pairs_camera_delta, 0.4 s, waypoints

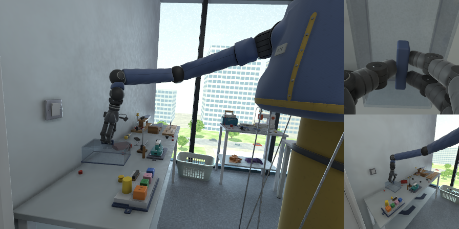R -362 142 925, -25 96 16, -1 16 -99, 10, tips 0 -16 176, 15 16 178, -15 16 177. Base. Camera 464, 7 -99 -15

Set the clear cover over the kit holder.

position x=+70 y=-21 z=-66 rotation rx=+4.3 ry=-25.1 rz=+5.4 grip=-10 thumb thumb_x=+0 thumb_y=+24 thumb_z=-12 index index_x=+0 index_y=-19 index_z=-8 middle middle_x=+0 middle_y=-18 middle_z=-8 | base forward=+0 left=+0 turn_left=+0.0
